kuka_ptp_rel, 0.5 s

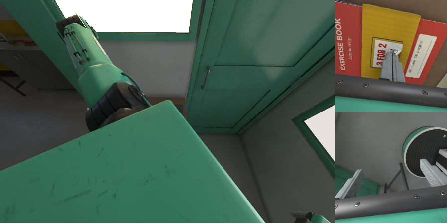R joints 29 51 -48 124 -124 100 -44, 430 -254 179, -1 0 -100, -98 -17 1, 110. L joints 32 99 -113 86 144 -17 -84, 87 744 37, -2 -3 -100, -42 -90 3, 0. Torso joints 822. Base. Head 60 54. Camera 89 63 783, 29 50 -81, 87 -50 0

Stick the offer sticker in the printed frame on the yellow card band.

L: PTP_REL {A1 0.76, A2 -0.05, A3 -0.59, A4 -0.45, A5 1.34, A6 -1.94, A7 -1.20}
L: GRIP(10.4)
